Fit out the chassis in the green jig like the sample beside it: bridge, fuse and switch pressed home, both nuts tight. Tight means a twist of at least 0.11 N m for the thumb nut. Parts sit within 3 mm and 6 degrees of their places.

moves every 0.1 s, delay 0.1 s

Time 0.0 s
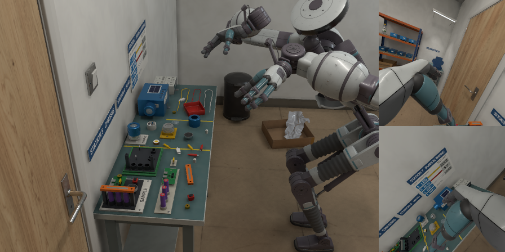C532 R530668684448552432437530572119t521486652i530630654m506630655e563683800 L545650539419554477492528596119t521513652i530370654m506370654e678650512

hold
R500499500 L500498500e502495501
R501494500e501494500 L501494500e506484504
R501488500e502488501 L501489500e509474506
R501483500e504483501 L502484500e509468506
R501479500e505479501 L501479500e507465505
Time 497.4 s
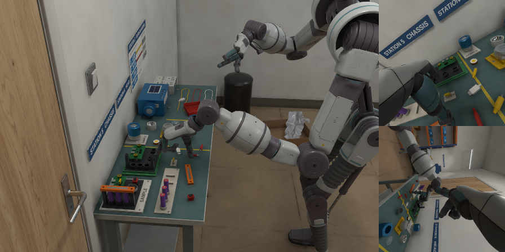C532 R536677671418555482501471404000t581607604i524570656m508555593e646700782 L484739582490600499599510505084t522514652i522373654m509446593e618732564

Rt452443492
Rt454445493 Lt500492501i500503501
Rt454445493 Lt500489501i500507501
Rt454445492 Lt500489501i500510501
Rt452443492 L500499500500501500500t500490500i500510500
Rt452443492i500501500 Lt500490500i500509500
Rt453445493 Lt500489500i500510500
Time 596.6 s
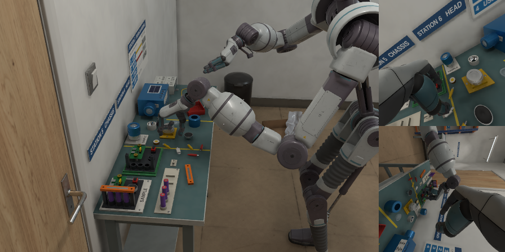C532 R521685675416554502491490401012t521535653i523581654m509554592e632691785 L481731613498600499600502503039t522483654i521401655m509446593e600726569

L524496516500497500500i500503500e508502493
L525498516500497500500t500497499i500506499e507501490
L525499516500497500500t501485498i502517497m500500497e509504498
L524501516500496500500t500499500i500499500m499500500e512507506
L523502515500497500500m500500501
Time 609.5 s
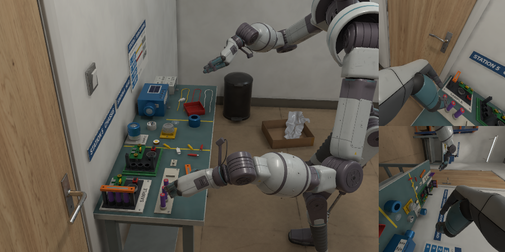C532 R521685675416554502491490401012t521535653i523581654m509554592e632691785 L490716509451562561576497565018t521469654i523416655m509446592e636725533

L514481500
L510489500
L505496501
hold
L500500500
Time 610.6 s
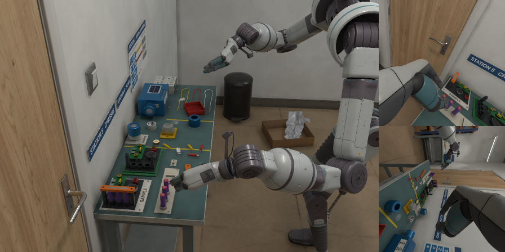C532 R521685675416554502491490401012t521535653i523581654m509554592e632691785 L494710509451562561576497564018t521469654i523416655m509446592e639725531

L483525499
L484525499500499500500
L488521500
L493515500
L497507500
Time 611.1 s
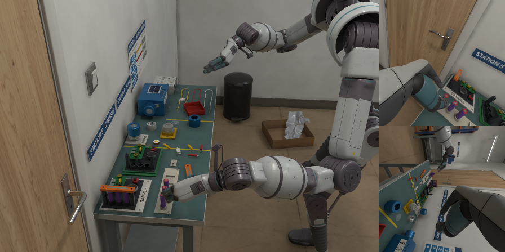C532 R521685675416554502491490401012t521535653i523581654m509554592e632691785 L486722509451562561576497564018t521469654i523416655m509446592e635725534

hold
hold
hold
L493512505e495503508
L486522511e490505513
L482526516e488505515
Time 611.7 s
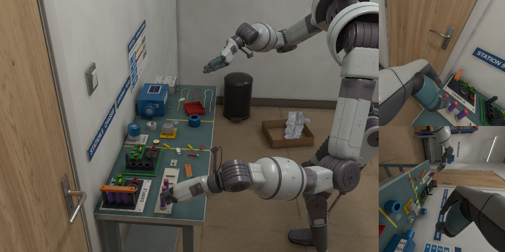C532 R521685675416554502491490401012t521535653i523581654m509554592e631691785 L485725509450562561576497565018t521469654i523416655m509446592e634726535

L483519514
L490513509
L497510503
L501506500
L500503500
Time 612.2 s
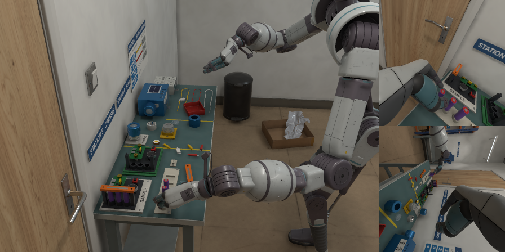C532 R521685675416554502491490401012t521535653i523581654m509554592e631691785 L478735514451562561576497565018t521469654i523416655m509446592e630727540

hold
hold
Lt500496500i500502500
Lt500493500i500505500
Lt500493500
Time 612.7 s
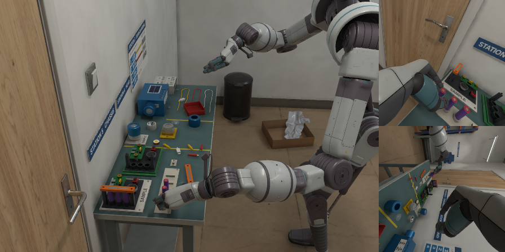C532 R521685675416554502491490401012t521535653i523581654m509554592e632691785 L478735515451562561576497565017t521468654i523416655m509446592e630728540

Lt500494500i501505500
Lt500495500i501505500
Lt500495499i501505500
Lt500494499i500505500
Lt500496499i500503499
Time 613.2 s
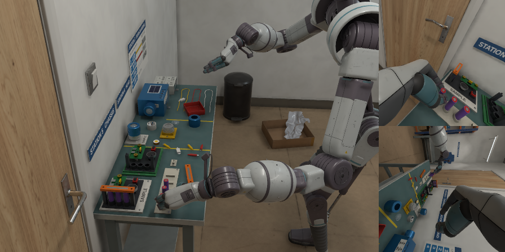C532 R521685675416554502491490401012t521535653i523581654m509554592e632691785 L478735514451562561576497565004t521459654i524424655m509446592e630728540

Lt501492497i501508497m500500497
Lt501487496i502513496m500501496
Lt501486496i502514496m500500496
Lm500500496
Lt502487496m500500496
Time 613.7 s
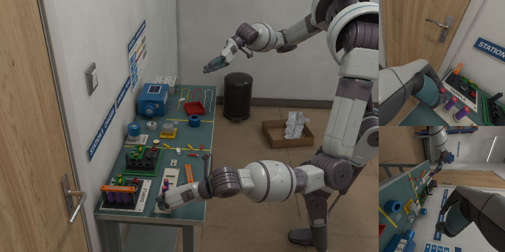C532 R521685675416554502491490401012t521535653i523581654m509554592e632691785 L478735514451562561576497565002t521458653i524425655m509446589e630728540

Lm500500496
Lm500500496
hold
L500497499m500500496
L500493499
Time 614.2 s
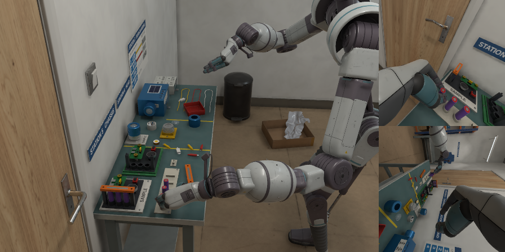C532 R521685675416554502491490401012t521535653i523581654m509554592e632691785 L478735514451562561576497565002t521457653i524425655m509446583e630728540

L500488500
L500487500m500498498
L500482501
L499476502500499500500
L496468508500497500500
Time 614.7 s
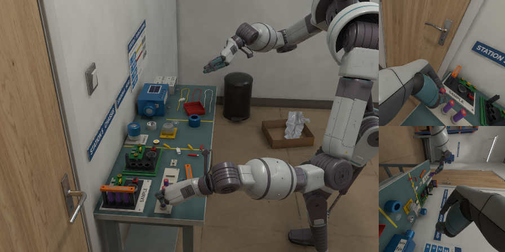C532 R521685675416554502491490401012t521535653i523581654m509554592e632691785 L478730514451562561576497565003t521457653i524425655m509444579e629727539

L492462516500495500500
L486462527500493500500
L481468537500491500500
L477478544500490500500
L475486548500489500500
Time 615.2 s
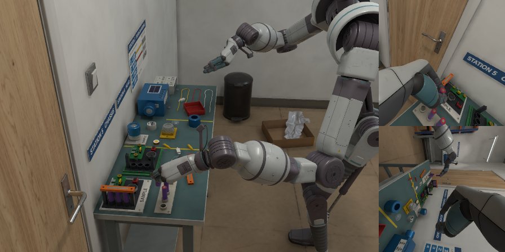C532 R521685675416554503491490401012t521535653i523581654m509554592e632691785 L473713524445562556569497572003t521457653i524425655m509444579e622727545

L474493549500489499500
L473499549500489499500e480503537
L473504549500489500500e486500523
L475509548500489500500e490498509
L475512548500489500500e488495502
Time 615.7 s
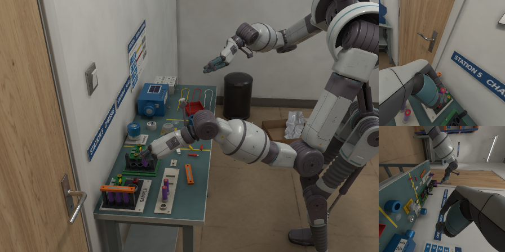C532 R521685675416554503491490401012t521535653i523581654m509554592e631691785 L461710545436562546556496583003t521457653i524425655m509444579e611730564

L476517546500489500500e486495506
L477521543501490500500e485495509
L481524537501490500500e486495506
L487524525500492500500e491496501
L494521512500495500500e497499502
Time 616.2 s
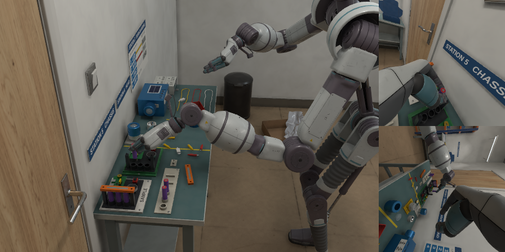C532 R521685675416554503491490401012t521535653i523581654m509554592e632691785 L447719569428562532537495593003t521457653i524425655m509444579e604727567

L498515503
hold
hold
hold
hold
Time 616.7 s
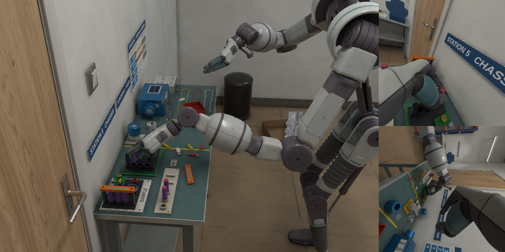C532 R521685675416554502491490401012t521535653i523581654m509554592e632691785 L445725571427562529533495594003t521457653i524425655m509444579e603727568

L499504501499500499500
L498507501498500498500
L499508502498500499500
L500507501
L500507500
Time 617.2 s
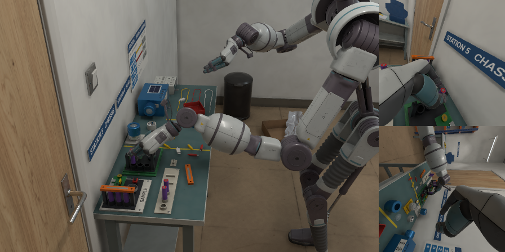C532 R521685675416554502491490401012t521535653i523581654m509554592e632691785 L445728572428563527533497594003t521457653i524425655m509444579e603727569

L500505499
L500505500
L500506500
L500505500
hold
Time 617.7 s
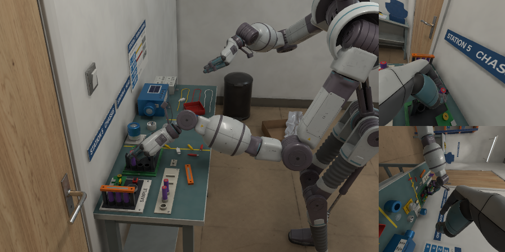C532 R521685675416554502491490401012t521535653i523581654m509554592e632691785 L445730572427563527533497594003t522458653i524425655m509444579e604727569

hold
hold
L500501500
L500498500
L499495499
L499493499
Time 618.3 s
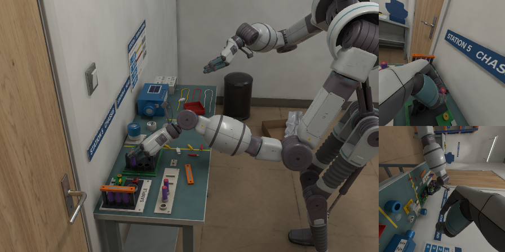C532 R521685675416554502491490401012t521535653i523581654m509554592e632691785 L445730572428563527533497594003t521458653i524425655m509444579e604727569

L499493499
L500496500
hold
hold
L500500499
hold
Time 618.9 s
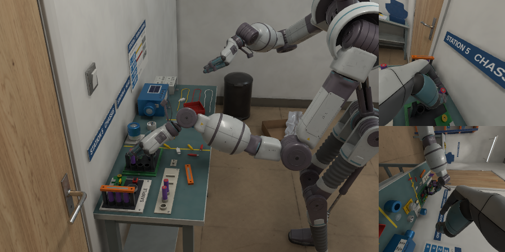C532 R521685675416554502491490401012t521535653i523581654m509554592e632691785 L445727572428563527533497594003t521458653i524425655m509444579e603727569

hold
L501504500
L501507500501500501500
L500508500
L500505500
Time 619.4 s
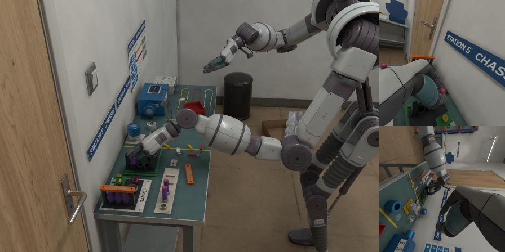C532 R521685675416554502491490401012t521535653i523581654m509554592e632691785 L445728571428563527533497594003t521458653i524425655m509444579e603727569

L500504500
L500506500e501500497
hold
hold
hold
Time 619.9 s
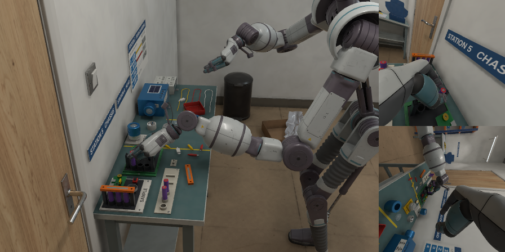C532 R521685675416554502491490401012t521535653i523581654m509554592e632691785 L445730571427562528533497594003t522458653i524425655m509444578e604727569

L500502500
L500499500
L500496501
L499494502t502488497i502514495
L500493502
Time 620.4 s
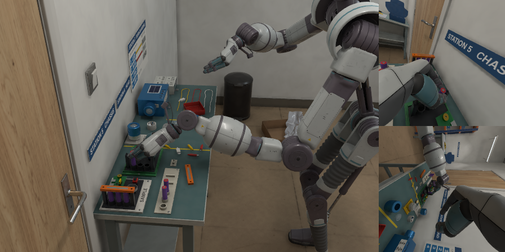C532 R521685675416554502491490401012t521535653i523581654m509554592e632691785 L445730571427562528533497594003t521458653i524425655m509444578e604728569

hold
L501498501
L500500500
hold
hold
hold
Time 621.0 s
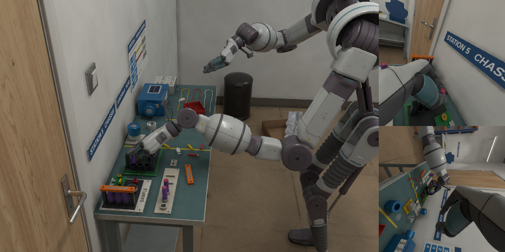C532 R521685675416554502491490401012t521535653i523581654m509554592e631691785 L445728572427562528533496594003t521459653i524426654m509444578e603727569

L500502500502500499500
L500505500503500499500
L500506500
L501506500
L500505500
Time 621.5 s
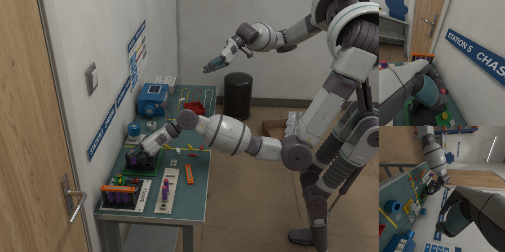C532 R521685675416554502491490401012t521535653i523581654m509554592e632691785 L445730572428562530533494594003t521459653i524426654m509444578e603727569

L500505500
hold
hold
L500504500
Lt501486496i502512496
hold
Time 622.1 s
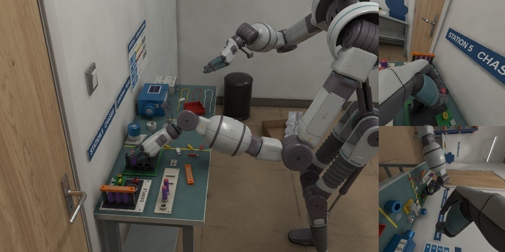C532 R521685675416554502491490401012t521535653i523581654m509554592e632691785 L445730572427562530533494594004t523459653i524427654m509444578e604728569

L500502500
L500499500
L499496500
L498494500
L498493500
L500495500
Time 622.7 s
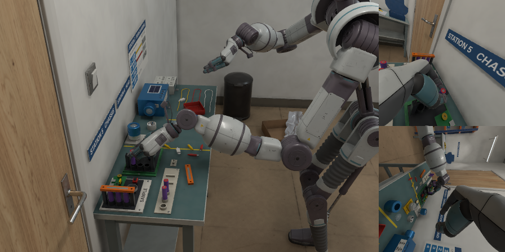C532 R521685675416554502491490401012t521535653i523581654m509554592e631691785 L445728572428562530533494594003t522459653i524426654m509444578e603727569

L500497500
hold
hold
hold
hold
L501503500e501499496
